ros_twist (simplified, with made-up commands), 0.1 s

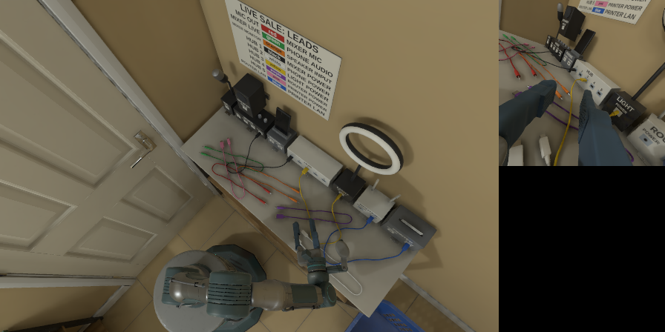R 440 -328 947, 85 51 -16, 53 -83 18, 40. Base. Camera 227 -357 2046, 27 28 -92, 45 -88 -14

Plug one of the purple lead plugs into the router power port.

twist: {linear: {x: 0.094, y: 0.246, z: -0.064}, angular: {x: -0.15, y: 0.22, z: 1.57}}
gripper: {position: 0.040}
cmd_vel: {linear: {x: 0.000, y: 0.000}, angular: {z: 0.00}}
